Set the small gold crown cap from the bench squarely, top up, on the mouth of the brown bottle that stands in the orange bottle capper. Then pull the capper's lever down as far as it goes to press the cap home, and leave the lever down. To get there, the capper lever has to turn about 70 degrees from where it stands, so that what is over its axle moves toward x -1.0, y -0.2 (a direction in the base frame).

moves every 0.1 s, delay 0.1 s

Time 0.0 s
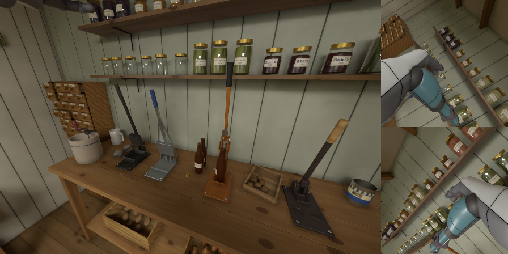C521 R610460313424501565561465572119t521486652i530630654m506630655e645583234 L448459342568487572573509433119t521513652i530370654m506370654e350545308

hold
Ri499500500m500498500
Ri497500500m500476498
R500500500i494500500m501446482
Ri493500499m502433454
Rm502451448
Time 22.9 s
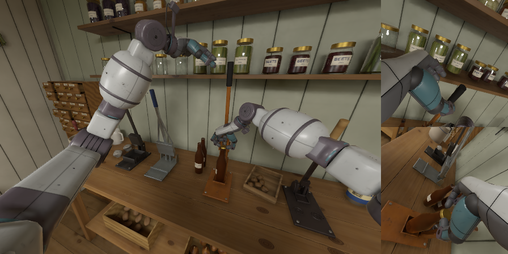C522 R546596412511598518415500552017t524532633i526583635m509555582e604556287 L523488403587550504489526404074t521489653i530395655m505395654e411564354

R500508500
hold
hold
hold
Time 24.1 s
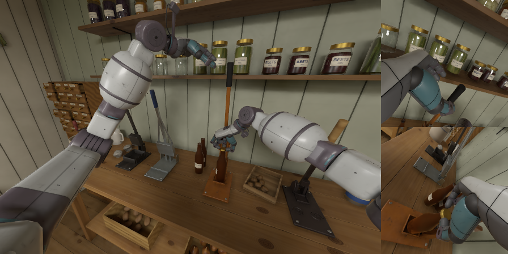C521 R546598412511598518415499552017t524532633i526583635m509555582e604558287 L523488403587550504489526404074t521489653i530395655m505395654e410564355

hold
hold
hold
Rt500501500i500497499 L509503503t500497500i500503500m500503500
Rt500501500i500499500 L519507505499500500500t500495500i500505500m500505500
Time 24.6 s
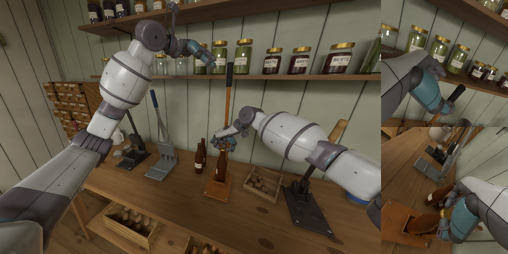C521 R546598412511598518415499552017t524532633i526583635m509555582e604558287 L523488403587550504489526404074t521489653i530395655m505395654e410564355

R501502501499500500500t500499500i500501500 L529512507498499500500t500495500i500505500m500505500
L533514507498499501500t500496500i500505500m500505500
Rt500498500i500502500 L532515505t500496500i500505500m500505500
R500500500t500498500 L528514502t500496500i500505500m500505500
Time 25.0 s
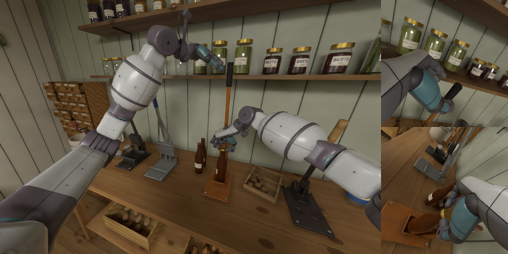C521 R546599412511598518415500552018t524531633i526584635m509555582e603558288 L534492406586551503490523403064t522485653i530400655m506400655e418565357

Rt500494501i499505500 L526515501t500496500i500505500m500505500
R499498499t500492502i499508501m500499505 L525515501t500496500i500505500m500505500
R499492497t500494501i499507501m500500507 L522514501t500496500i500505500m500505500
R499484495i499504501m500500508 L518511501t500496500i500505500m500505500
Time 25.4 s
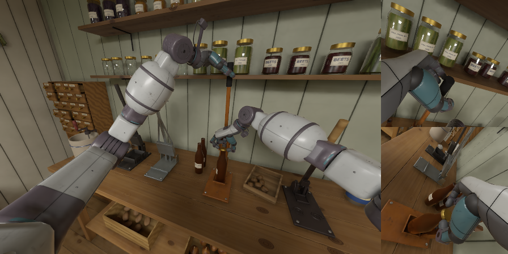C521 R546599412511598517415500552026t524525634i525589636m509554583e604558287 L545498406586551503490523403053t522480653i530406655m506407655e425568358

R499478492501500500500m500500506 L510506500t500496500i500505500m500505500
R501476487502500499500m500500504 Lt500496500i500505500m500505500
R512477478505500497500e529487480 Lt500496500i500505500m500505500
R525479468508500495500m500500501e543487467 Lt500495500i500505500m500505500
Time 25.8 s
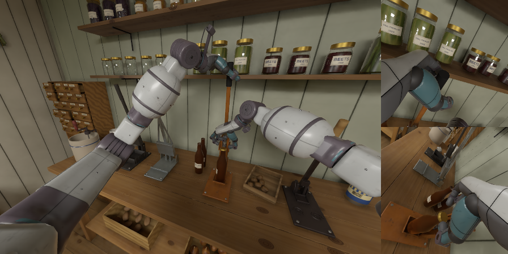C522 R546591408511598519415500552030t524523635i524593636m509554591e607555285 L550502407586551503490523403042t522475653i530413655m506413655e428570358

R535482462511500493500m500500501 Lt499495500i500505500m500505500
R537482460512500493500 L502499499t499495500i500505500m500505500
R537483460512500493500 Lt500495500i500505500m500505500
R536484460511500493500e540494452 Lt500495500i500505500m500505500
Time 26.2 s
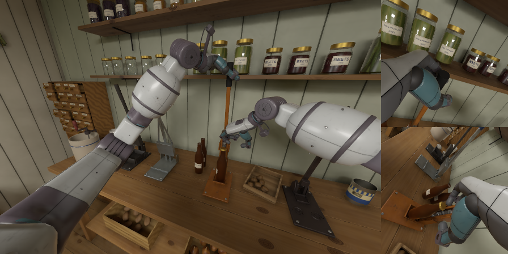C521 R559582395520592534415500553031t524523635i524593636m509554593e626551269 L550502407586551503490523403030t521470653i530419655m506419655e428570358

R535484462511500493500e536493451 Lt500495500i500505500m500505500
R533485465510500493500e530495454 Lt500495500i500506500m500505500
R526488472508500494500 Lt500495500i500506500m500505500
R518492481505500496500 Lt500495500i500506500m500505500
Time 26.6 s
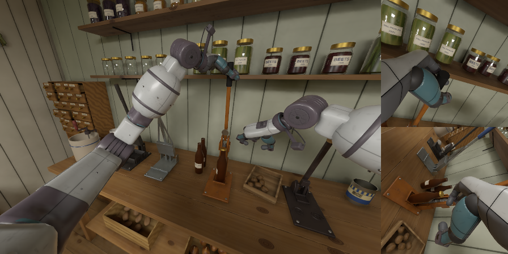C521 R574575379529582549415499553031t524523635i524593636m509554593e642549248 L550501407586551503490523403018t521464653i530425655m506426655e428570358

R508498491 Lt500495500i500506500m500505500
L499501502t500495500i500506500m500506500
R500501501 Lt500494500i500505500m500506500
Lt500494500
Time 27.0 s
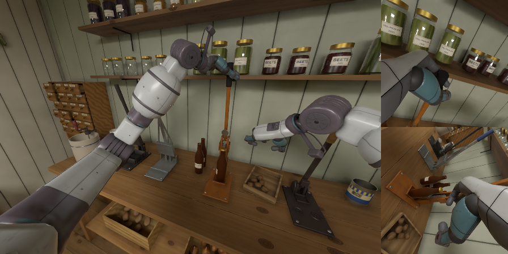C521 R579573374532579553415500552031t524523635i524593636m509554593e646549242 L550502407586551503490523403005t522458653i530432655m506432655e428570358

Lt500498499i500502499m500501499
Lt500494498i500505498m500501499
L497501496501500499500t501489496i500507497m500503498
L493504486504502498500t501487496i500508497m501504498
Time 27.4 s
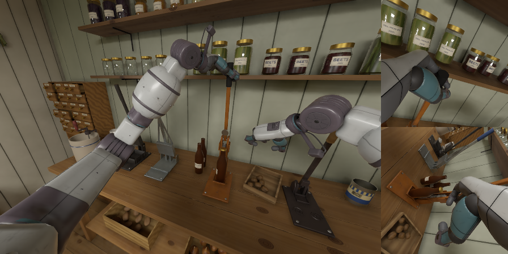C521 R579573374532579552415500552031t524523635i524593636m509554593e646549242 L550502407586551503490524403000t522454653i530437654m506435654e428570358

L488509474509504498500e474516492
L483514462513506497500i499509497m501505498e463522487
L481519455515508497500e457526483
L480523454516508497500i499510496e454526479
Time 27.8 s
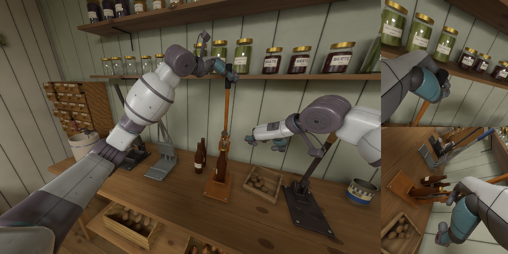C522 R579573374532579552415500552031t524523635i524593636m509554593e645549242 L546505397588548505486535407000t522451652i530437654m506436654e419576355

L481526456517508498500t501490497
L482529457517509498500
L482532458517509499500
L482534459517508499500
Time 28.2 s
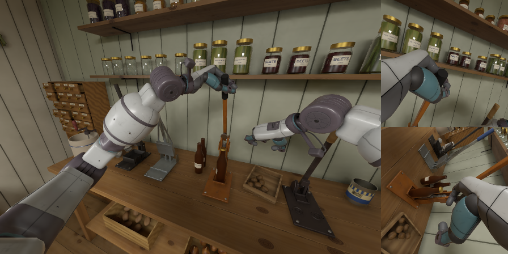C522 R579572374532579552415500552031t524523635i524593636m509554593e645549242 L539515379590544507479556420000t522451652i530438654m507438653e400586346

L484535462517508500500i499510496
L486536466517507500500t501489496e451501466
L487537469516507500500m499501499e453496467
L488538471515506500500e461499468
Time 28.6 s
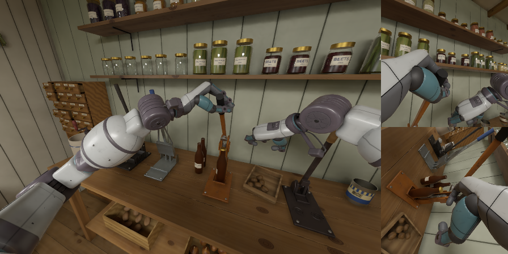C522 R579572374532579552415500552031t524523635i524593636m509554593e645549242 L533529364591541509472574439000t521451652i529438654m507438653e382591332

L489538474515506501500t502490497m500501500e468504470
L490538477516505501500e473506471
L491541478515505501500e477506472
L491544480516504501500i500511496e478507471
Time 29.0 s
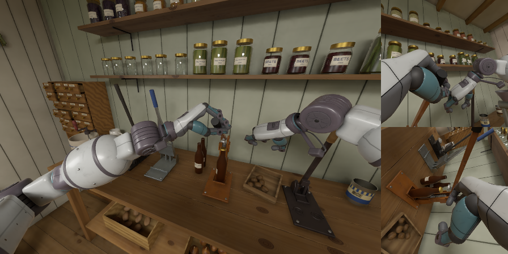C521 R579572374532579552415500552031t524523635i524593636m509554593e646549242 L529544353591540512468586460000t521451652i529437654m506438653e368594320

L492547481517504501500m500502499
L493547484517504502500
L494542488515503502500m500502499
L496535492512502501500t502489496
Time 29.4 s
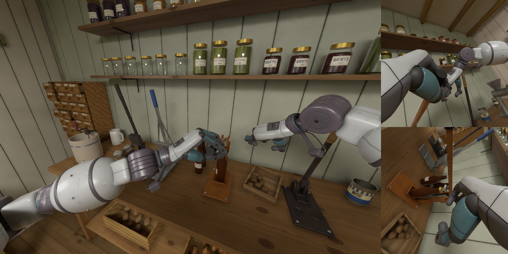C521 R579573374532579552415500552031t524523635i524593636m509554593e646549242 L526564345591538517464592483000t521451652i530438654m506439653e361599308

L497529494510502501500
L497525496509502501500
L498522498508501501500
L498519499506500501500t502489497
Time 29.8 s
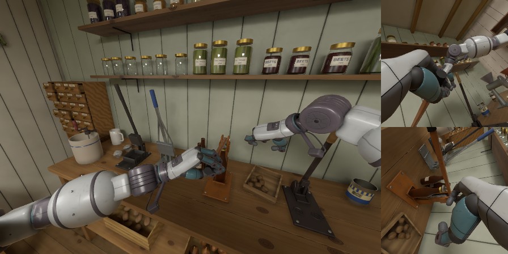C521 R579572374532579552415500552031t524523635i524593636m509554593e646549242 L525577342591537521463593499000t522451652i530438654m506440653e359603302

L498517499506500501500
L499516500506501501500
L499515500505501501500
L499514500504500501500m500502499
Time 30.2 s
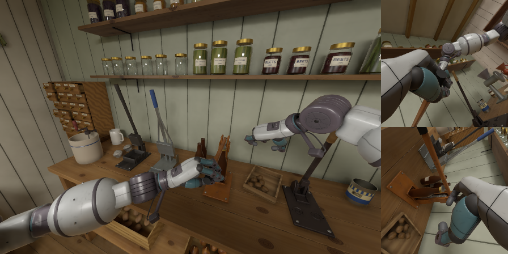C521 R579572374532579552415500552031t524523635i524593636m509554593e646549242 L524584342590536524462592507000t522451653i530438654m506440653e359606299

L499515501504500500500
L499514501505500500500i499512495
L499513501504500500500
L499509501503501500500
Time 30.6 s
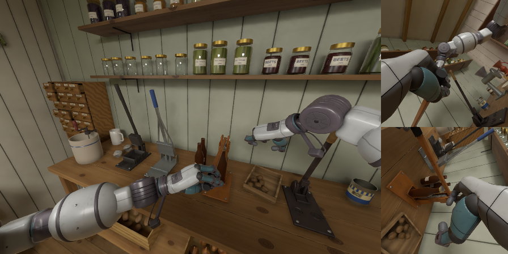C521 R579573374532579552415500552031t524523635i524593636m509554593e646549242 L524590341590535526461591513000t522451653i530437654m506440653e359608297

Li500512496
Lt502489496i500511496
hold
hold
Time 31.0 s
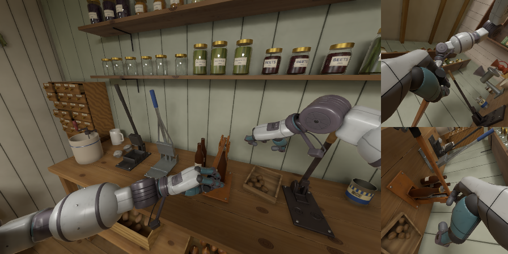C521 R579573375532579552415500552031t524523635i524593636m509554593e645549242 L524591342590536526459590516000t522449652i530435655m506440653e358606298

L499502502500500498500t501496499i500505499m500501500
L500499502499500498500t500501500i500499500m500501500
L500496502498500498500m500499500
L499493502498500498500t500501500i500499500
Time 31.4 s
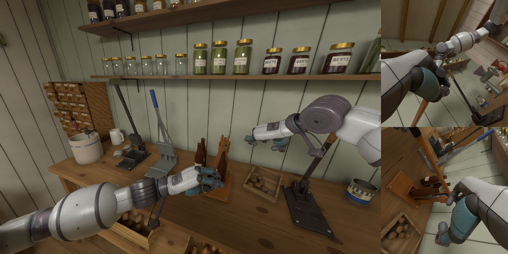C521 R579573374532579552415500552031t524523635i524593636m509554593e646549242 L524591341589536526459590515000t522449652i530434656m506440653e359607298

L499492501498500499500t500501500m500498500
L500492500498500499500t499501500i500498500m500498500
Lt498503499i500495500m500493500
Lt498507499i500490499m500488501
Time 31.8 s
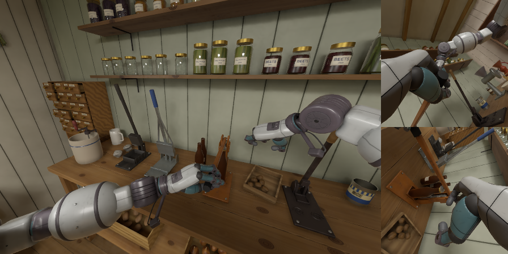C522 R579572374532579552415500552031t524523635i524593636m509554593e646549242 L524589342590535525461591512000t523456653i530433656m506438653e359607297

Lt498510499i500488499m500486501
Lt498515499i500488499m500486501
L495498499t499514500i500489500m500487501
L488496497t500511500i500490500m500487500
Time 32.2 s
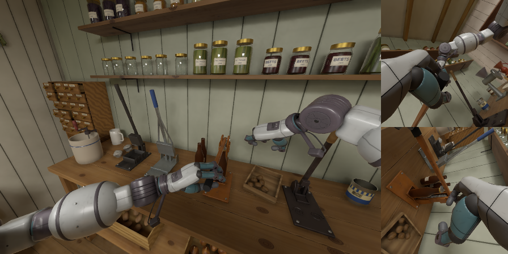C521 R579572374532579552415500552031t524523635i524593636m509554593e646549242 L524588342590535525461591511024t521467653i530421654m506423654e359607298

L482493495t501509501i500490500m500488500
L479492493t501509501i500489500m500489500
L476489493t501510500i500489500m500489500e481485480
L473487492t500511500i500489500m500489500e481488474
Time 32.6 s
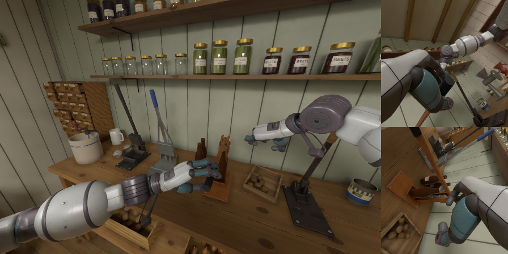C521 R579572374532579552415500552031t524523635i524593636m509554593e646549242 L517585340590535525461591511052t521480653i530408655m506407654e353602293

L470485492t500511500i500489500m500489500e481491468
L467482490t500509500i500491500m500491500e482494462
L465482490t500504500e485497459
L470485492e488497465
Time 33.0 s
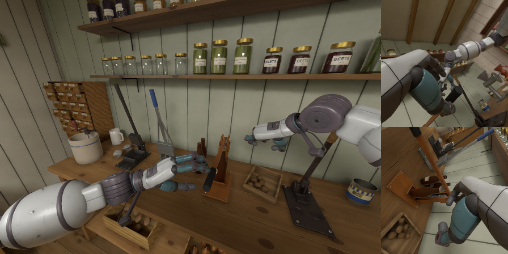C522 R579572374532579552415500552031t524523635i524593636m509554593e646549242 L505579336590536525461591511078t521493653i530394655m506394654e345597279

L479490495t500499500e491496475
L489495498e496498487
Lt500499500
hold
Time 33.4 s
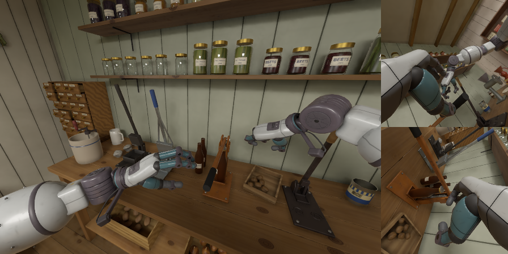C521 R579572374532579552415500552031t524523635i524593636m509554593e646549242 L495574333590536525461591511081t521493653i530392655m506392654e341595269

hold
hold
hold
L500500500
